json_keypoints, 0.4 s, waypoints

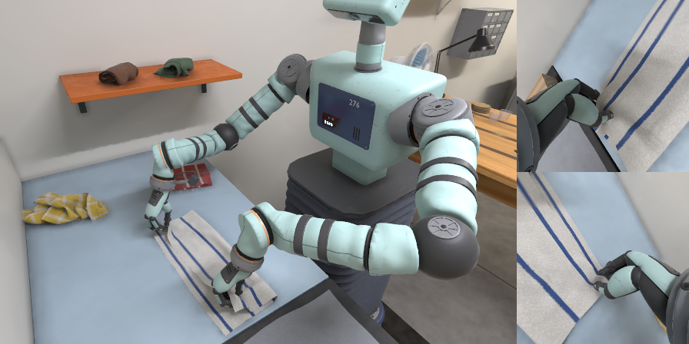R 562 -159 827, -25 -8 -97, 92 30 -26, 0, tips 13 37 102, 19 47 105, 4 45 104. L 519 138 828, -26 4 -97, -96 14 26, 0, tips 13 -34 104, 18 -45 104, 3 -41 105. Base. Camera 731 502 1414, -49 -69 -53, -82 57 3
{"right": {"points": [592.1, -149.6, 942.8, 552.9, -161.8, 829.6, 571.2, -155.8, 824.3], "thumb": [13.0, 37.0, 102.1], "index": [18.6, 46.6, 104.7], "middle": [3.5, 45.1, 104.1]}, "left": {"points": [549.9, 133.9, 944.0, 509.5, 139.6, 830.7, 528.6, 136.8, 825.5], "thumb": [13.4, -33.9, 103.5], "index": [17.9, -45.0, 104.3], "middle": [2.9, -41.4, 104.6]}, "base": [0.0, 0.0, 0.000]}

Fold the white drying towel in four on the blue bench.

{"right": {"points": [593.0, -149.4, 942.8, 554.3, -161.5, 829.4, 572.7, -155.5, 824.2], "thumb": [13.9, 42.3, 100.5], "index": [17.4, 40.0, 102.3], "middle": [3.6, 45.3, 103.7]}, "left": {"points": [552.9, 134.8, 943.7, 512.0, 140.2, 830.6, 531.2, 137.5, 825.3], "thumb": [13.9, -43.5, 100.0], "index": [16.8, -39.0, 102.0], "middle": [3.4, -37.8, 102.7]}, "base": [0.0, 0.1, 0.000]}
